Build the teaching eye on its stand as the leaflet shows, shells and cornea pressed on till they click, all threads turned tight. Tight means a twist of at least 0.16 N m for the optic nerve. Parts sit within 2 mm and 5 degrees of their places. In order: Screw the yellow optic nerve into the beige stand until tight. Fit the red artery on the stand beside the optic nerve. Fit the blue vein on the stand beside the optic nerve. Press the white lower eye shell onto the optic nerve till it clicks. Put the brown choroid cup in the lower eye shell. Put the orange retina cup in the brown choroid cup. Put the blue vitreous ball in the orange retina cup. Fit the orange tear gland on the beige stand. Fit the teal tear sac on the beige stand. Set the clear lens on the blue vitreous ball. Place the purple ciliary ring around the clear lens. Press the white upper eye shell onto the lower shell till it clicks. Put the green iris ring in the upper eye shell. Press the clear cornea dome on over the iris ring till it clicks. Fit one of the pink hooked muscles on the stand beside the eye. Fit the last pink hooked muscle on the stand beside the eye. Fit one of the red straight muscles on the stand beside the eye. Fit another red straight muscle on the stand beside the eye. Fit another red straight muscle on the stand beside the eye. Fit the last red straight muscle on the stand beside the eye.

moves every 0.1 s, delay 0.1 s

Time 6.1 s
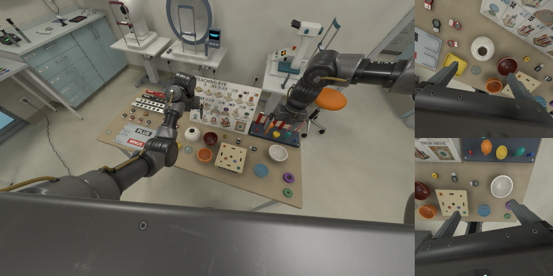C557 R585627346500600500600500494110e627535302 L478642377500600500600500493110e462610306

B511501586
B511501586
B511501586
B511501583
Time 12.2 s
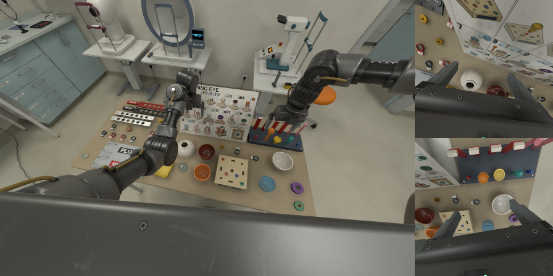C557 R585627346500600500600500494110e625535306 L479639380496600506600504495110e459609307

L506482515512498506500
L508481516513497507500
L509479516514497507500
L511479516516498507500
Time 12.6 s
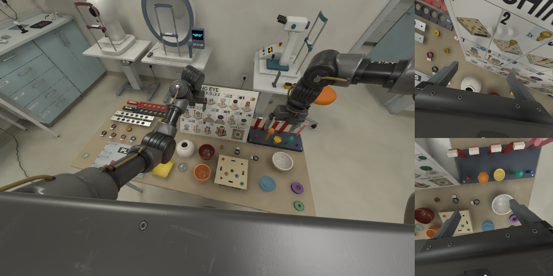C557 R585627346500600500600500494110e625535306 L481633385487597520599513500110e457607309

L513479515517499506500
L515480513518499506500
L516481511519499506500
L518484510520500506500
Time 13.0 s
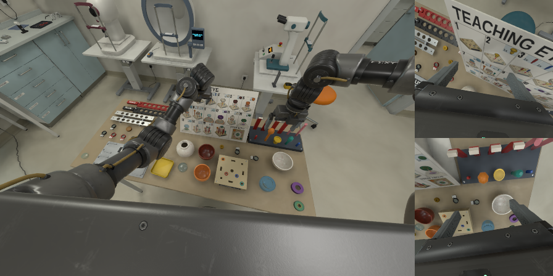C557 R585627346500600500600500494110e625535306 L486625391478589539598521506110e453604313

L518488508520501505500
L518493505519503504500
L517498502518504503500
L517503499518505502500
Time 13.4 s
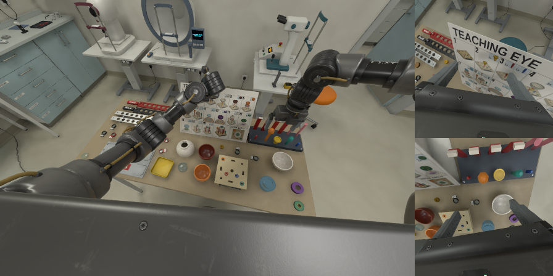C557 R585627346500600500600500494110e625535306 L492620394472574561596527512110e447600317

L516508498517507502500
L517511498516511501500
L524509502515519499500e480477514
L536501506511527496500e481468518
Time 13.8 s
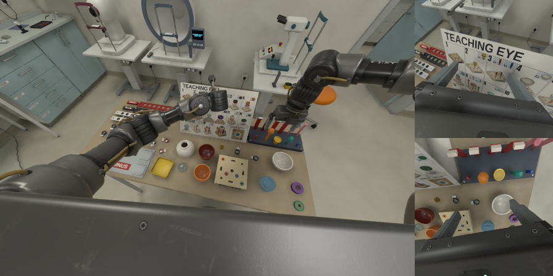C557 R585627346500600500600500494110e625535306 L499622394476557579596527509110e441595320

L546490507506534494500e484460520
L551482503500537494500e488458518
L550479495495537496500e491455517
L545477487491535498500e493454515
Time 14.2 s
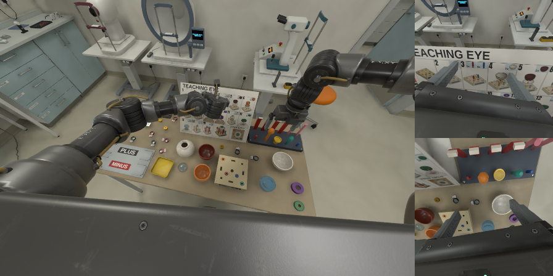C557 R585627346500600500600500494110e625535306 L514620396513548587594522474110e435581327

R500500499 L537478479488533500500e495453513
L528480472486531502500e496455510
L518482466484528504500e497453508
L509483461482525506500e499451506
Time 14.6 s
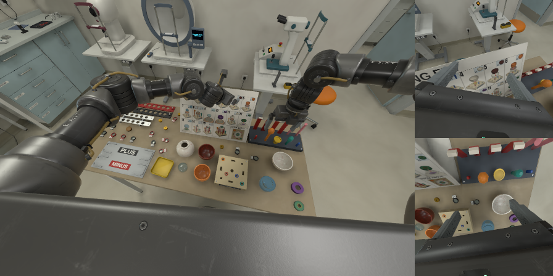C557 R585627346500600500600500494110e625535306 L529613389547558566574515434110e433564332

L499483458481522508500e498446505
Re500499500 L489484455480518511500e500443501
L479484455480513513500e501440498
L471484458481508516500e503438494
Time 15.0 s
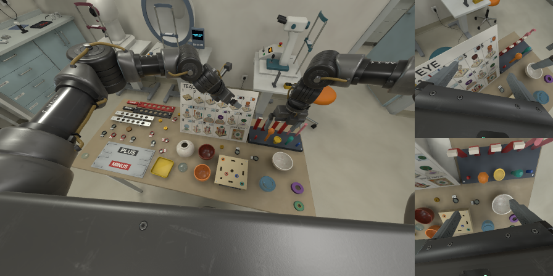C557 R585627346500600500600500493110e625535306 L529607374556575535551502414110e432544334

L464486463483503517500e503440491
L460487469486499518500e505445489
L458488475488496517500e505450487
L457488479490494517500e505453485
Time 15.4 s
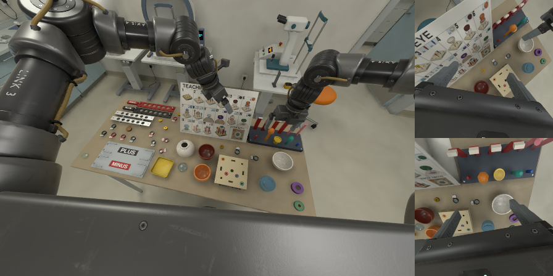C557 R585627346500600500600500494110e625535306 L516602360540591514547493412110e432522331

L457487483491493516500e505457484
L459486485493492515500e505461484
L462487487494491514500e504467485
L465487488495491512500e504472486
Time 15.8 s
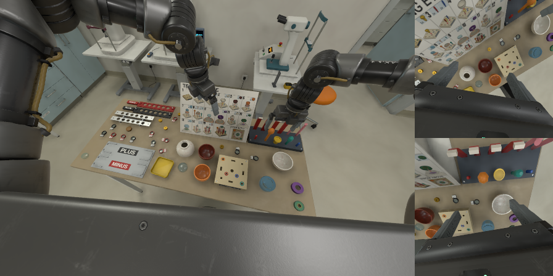C557 R585627346500600500600500494110e625535306 L500598353520598506557493418110e433506325

L470488490496492510500e503476487
L474489492497493509500e502480488
L479491493498494507500e503484491
L484493495498495506500e502489493
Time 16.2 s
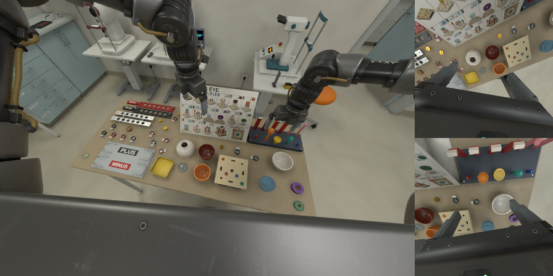C557 R585627346500600500600500494110e625535306 L488593349506600502567498426110e434497321

L490495496e502493496
L496498499499498502500
hold
hold
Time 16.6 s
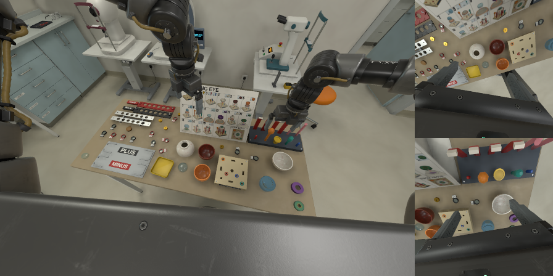C557 R585627346500600500600500494110e625535306 L483591348500600500570500429110e434493319

L500500500
hold
R501501500500498500500 L500502499
R505505502500493500500 L500509499
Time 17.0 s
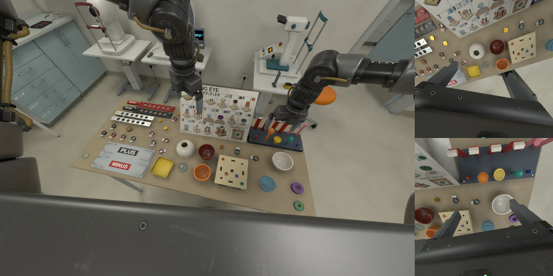C557 R585627346500600500600500494110e625535306 L483591348500600500571500429110e434494319

R509509503500484500500 L500520500
R511512504500470500500 L500537501e498531518
R510512504500458500500 L500552501e500541522
R509511504500451500500 L500562501
